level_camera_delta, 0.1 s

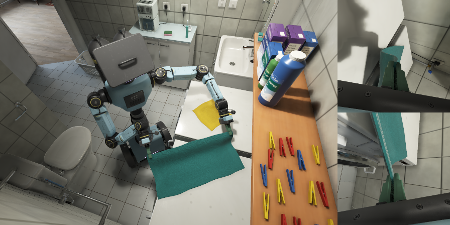R -152 1044 416, 26 54 -80, 16 -84 -51, 3. L 394 1044 574, 26 53 -81, 16 -85 -50, 3. Camera 1975, -2 81 59, 100 3 0

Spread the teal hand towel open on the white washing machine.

R493522520504502502497 L495522523505501501498
